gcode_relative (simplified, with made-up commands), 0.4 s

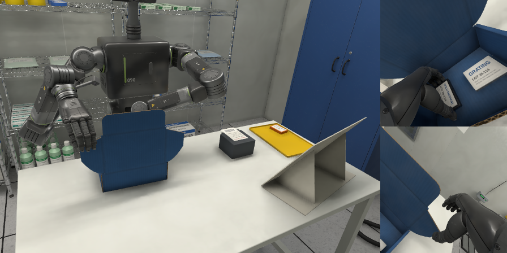R 430 -298 222, 20 3 -98, 97 17 20, 71, tips 15 4 125, 21 90 126, 4 89 126, -12 90 122, -27 91 109. L 353 -85 22, 0 0 -100, -100 9 0, 80, tips 15 8 124, 21 -87 126, 4 -87 125, -13 -86 122, -27 -85 109. Base. Camera 1207 -391 658, -77 45 -45, 47 88 6

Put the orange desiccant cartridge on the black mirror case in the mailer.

T1 G91 G1 X0.0 Y0.0 Z0.0 A0.0 B0.0 C0.0 S69.9
T2 G91 G1 X0.0 Y0.0 Z0.0 A0.0 B0.0 C0.0 S95.1
T2 M100 (thumb) 0.0 2.6 -1.1
T2 M100 (index) 0.1 -11.7 0.0
T2 M100 (middle) 0.0 -12.4 0.0
T2 M100 (ring) -0.1 -12.3 0.1
T2 M100 (little) -0.1 -11.7 -3.0
